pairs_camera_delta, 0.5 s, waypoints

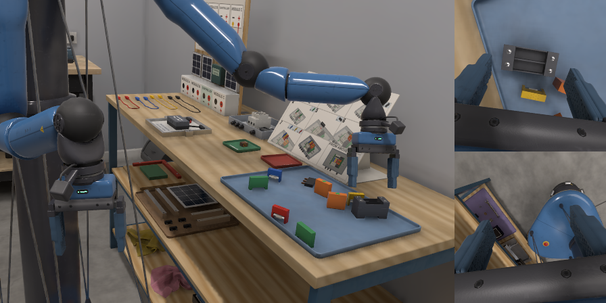R -241 165 767, 1 97 25, -99 4 -10, 94. L 357 77 1065, -4 100 -2, -99 -4 -11, 91. Base. Camera 472, 8 -94 -32

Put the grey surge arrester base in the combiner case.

R: position x=+0 y=+0 z=+0 | L: position x=-1 y=+37 z=+0 rotation rx=-0.2 ry=-0.8 rz=-0.2 | base forward=+0 left=+0 turn_left=+0.0
